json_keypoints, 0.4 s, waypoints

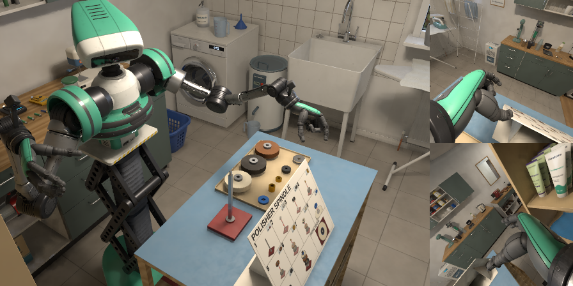R 342 -461 518, 81 49 -32, 51 -86 -3, 96, tips 15 -12 123, 21 106 124, 4 106 125, -13 107 122, -28 104 102. L 721 223 343, 45 -56 -70, -77 -63 1, 45, tips 15 -6 124, 16 -87 125, 6 -44 74, -10 -40 66, -22 -39 60. Base. Camera 1018 -836 1076, -45 68 -58, 84 55 -2
{"right": {"points": [245.0, -520.4, 555.8, 312.4, -411.2, 519.9, 371.8, -510.8, 516.0], "thumb": [14.9, -12.0, 123.1], "index": [21.1, 105.6, 124.2], "middle": [3.9, 106.3, 125.3], "ring": [-12.5, 106.7, 121.6], "little": [-28.1, 104.4, 102.2]}, "left": {"points": [667.4, 289.9, 426.7, 696.0, 202.5, 343.2, 745.9, 243.5, 342.4], "thumb": [15.2, -5.7, 124.4], "index": [15.5, -87.2, 125.4], "middle": [6.0, -43.6, 73.9], "ring": [-10.0, -40.2, 66.3], "little": [-21.7, -39.1, 59.8]}, "base": [0.0, 0.0, 0.000]}

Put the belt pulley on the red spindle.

{"right": {"points": [244.9, -519.5, 556.5, 312.6, -410.5, 520.4, 371.8, -510.2, 516.8]}, "left": {"points": [622.5, 359.0, 379.0, 655.7, 277.8, 291.1, 701.2, 323.2, 289.9], "thumb": [15.3, -5.6, 124.3], "index": [15.5, -87.4, 125.4], "middle": [5.9, -43.0, 75.2], "ring": [-10.3, -40.4, 66.4], "little": [-20.7, -39.1, 59.2]}, "base": [0.0, -0.4, -0.001]}
